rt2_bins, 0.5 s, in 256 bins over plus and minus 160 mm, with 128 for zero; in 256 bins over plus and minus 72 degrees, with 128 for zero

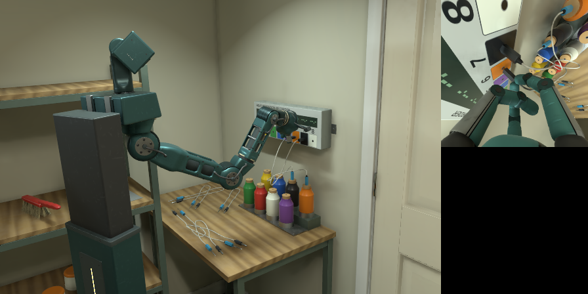R 674 -240 389, 69 24 -68, -66 58 -47, 15, tips 0 29 106, 8 5 151, -8 4 150. Base. Camera -727 -948 755, 77 59 -25, 60 -80 -5

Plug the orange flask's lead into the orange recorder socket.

0 127 127 133 128 128 128 223 128 128 128 128 128 128 128 128 128 128 128 128
